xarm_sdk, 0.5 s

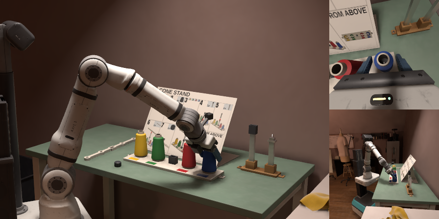R 630 -72 74, 59 26 -77, 40 -91 0, 70. Base. Camera -238 -1540 655, 41 89 -23, 91 -42 1
arm.set_servo_cartesian([630.0, -71.7, 74.1, 179.9, -39.9, 23.9])
arm.set_gripper_position(539)
base.move(0.0, 0.0, 0.0)

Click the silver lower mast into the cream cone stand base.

arm.set_servo_cartesian([607.4, -84.8, 123.8, 179.9, -40.0, 23.9])
base.move(0.1, 0.0, 0.0)
